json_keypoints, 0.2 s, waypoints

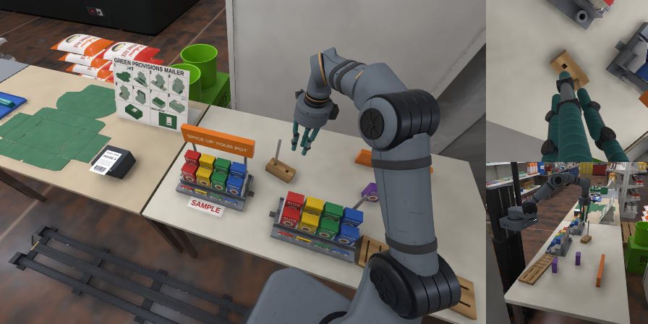R 531 295 227, -1 -1 -100, -100 1 1, 29. Base. Camera 2 208 817, 50 31 -81, 52 -85 0
{"arm": {"points": [532.2, 295.5, 346.9, 555.8, 294.4, 226.7, 507.0, 295.1, 227.1]}, "base": [0.0, 0.0, 0.000]}

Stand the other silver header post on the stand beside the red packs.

{"arm": {"points": [541.6, 341.2, 344.9, 566.0, 339.6, 224.9, 517.3, 342.4, 224.9]}, "base": [0.1, -0.1, 0.000]}
